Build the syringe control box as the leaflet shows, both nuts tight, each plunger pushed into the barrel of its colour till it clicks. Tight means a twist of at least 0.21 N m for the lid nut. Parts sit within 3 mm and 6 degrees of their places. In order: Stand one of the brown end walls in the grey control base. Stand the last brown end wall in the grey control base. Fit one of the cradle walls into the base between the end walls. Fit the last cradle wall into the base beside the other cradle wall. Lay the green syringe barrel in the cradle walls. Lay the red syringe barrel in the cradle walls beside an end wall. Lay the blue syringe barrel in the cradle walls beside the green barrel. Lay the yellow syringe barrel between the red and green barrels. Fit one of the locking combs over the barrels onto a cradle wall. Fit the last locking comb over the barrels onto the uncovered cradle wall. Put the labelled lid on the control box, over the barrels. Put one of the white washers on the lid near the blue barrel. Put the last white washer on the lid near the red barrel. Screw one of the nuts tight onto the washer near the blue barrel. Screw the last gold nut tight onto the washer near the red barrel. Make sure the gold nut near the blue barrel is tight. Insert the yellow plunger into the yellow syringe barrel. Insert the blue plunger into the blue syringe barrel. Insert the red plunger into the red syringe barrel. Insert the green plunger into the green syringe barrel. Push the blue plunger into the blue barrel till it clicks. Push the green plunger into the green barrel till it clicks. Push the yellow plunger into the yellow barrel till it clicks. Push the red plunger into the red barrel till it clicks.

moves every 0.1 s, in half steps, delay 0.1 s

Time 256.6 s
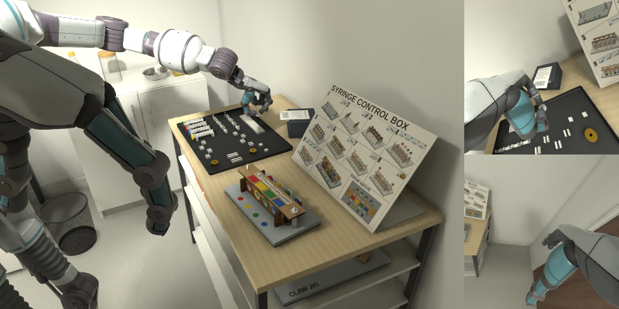C533 R464548310500600501599500487119t521486652i530630654m506630655e360554253 L512652552501600501415501448004t524461634i527428636m509445581e383575579

L478488394e517518486
L477494392
L477494392
L473500393499502503500
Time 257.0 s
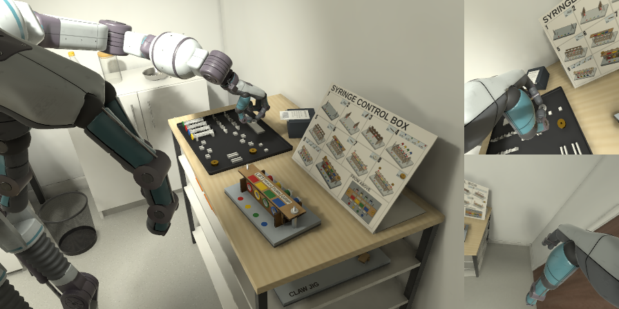C533 R464548310500600500599500487119t521486652i530630654m506630655e360553253 L508649530501600502414501448004t524461634i527428636m509445581e386578577

L475496392
L477494392e532538469
L477496392500502500500
L476496396
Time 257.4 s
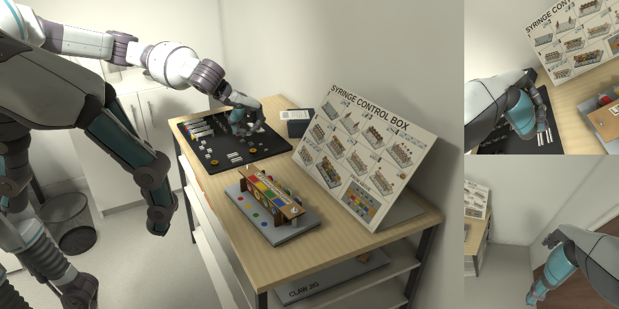C533 R464548310500600500599500487119t521486652i530630654m506630655e360553253 L502648507500600501414501449004t524461634i527428636m509445581e391587571

L478496400501502502500
L483504417
L488522443
L492532469
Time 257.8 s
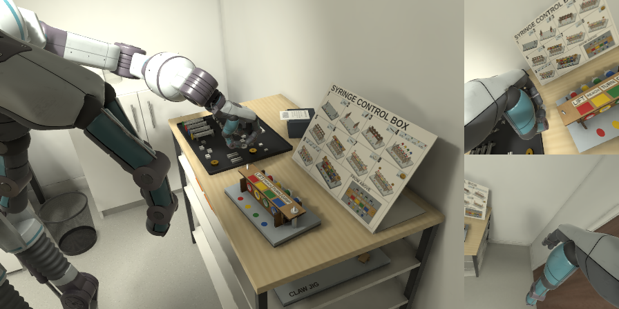C533 R464548310500600500599500487119t521486652i530630654m506630655e360553253 L498648488500600502413501450004t524461634i527428636m509445581e398596562

L496526489498502501500e501508496
L499518498e499498503
L501510502
L500504500
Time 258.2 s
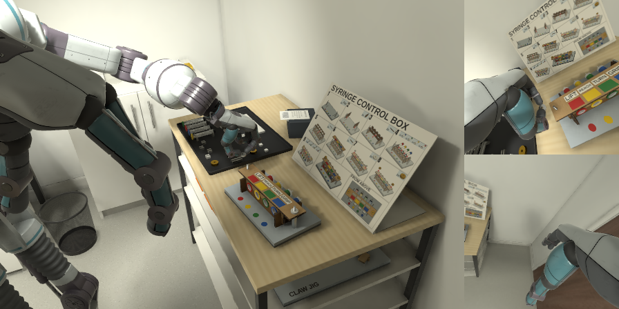C533 R464548310500600500599500487119t521486652i530630654m506630655e360554253 L497653485500600501413500451004t524461634i527428636m509445581e399599560

hold
hold
hold
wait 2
L504504494
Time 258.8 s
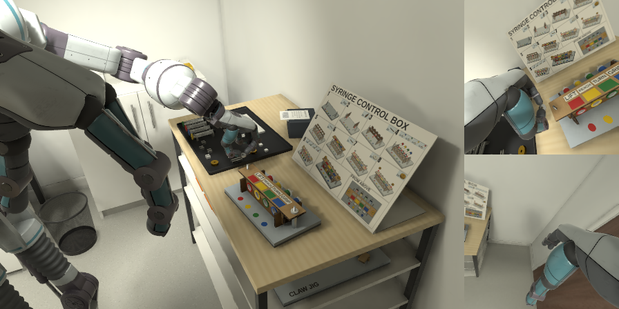C533 R464548310500600501599500487119t521486652i530630654m506630655e360553253 L497653485500600501413500451004t524461634i527428636m509445581e399599560

L508510487
L511514482t500496498i501505497
L513512481502498499500
L511514484
